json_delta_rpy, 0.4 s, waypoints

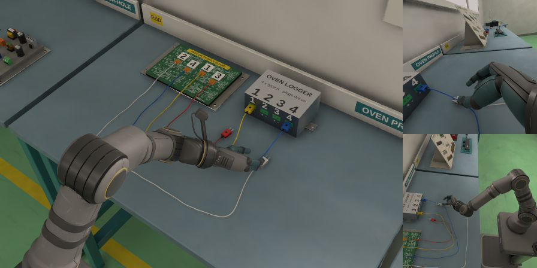R 584 -73 55, 82 -7 -57, -8 -100 0, 16, tips 13 20 104, 13 59 105, 5 37 62. Base. Camera -32 -485 965, 49 45 -75, 64 -77 -5

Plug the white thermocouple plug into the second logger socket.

{"arm": {"position": {"x": -13.7, "y": 0.6, "z": -11.3}, "rotation": {"roll": 0.0, "pitch": 0.1, "yaw": -1.8}, "thumb": {"thumb_x": 0.3, "thumb_y": 0.0, "thumb_z": -0.2}, "index": {"index_x": -0.1, "index_y": -0.3, "index_z": 0.0}, "middle": {"middle_x": 0.0, "middle_y": 0.1, "middle_z": -0.5}}}
